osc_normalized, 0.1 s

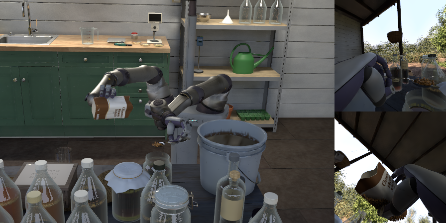R 852 -83 318, 92 38 -11, 4 17 98, 78, tips 18 1 137, 27 97 139, 6 93 138, -16 96 134. L 861 221 205, 73 29 -62, -14 -82 -56, 0, tips 18 -41 112, 24 -58 113, 5 -37 100, -11 -28 77. Camera 2185 616 856, -89 -30 -35, -33 94 3

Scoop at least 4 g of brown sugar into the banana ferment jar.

[0.000, 0.000, 0.000, 0.000, 0.000, 0.000, -0.18, 0.000, 0.000, 0.000, 0.000, 0.000, 0.000, 0.000, 0.000, 0.000, 0.000, 0.000, 0.000, 0.000, 0.000, 0.000, 0.000, 0.000, 0.000, 1.00, 0.000, 0.000, 0.000, 0.000, 0.000, 0.000, 0.000, 0.000, 0.000, 0.000, 0.000, 0.000]
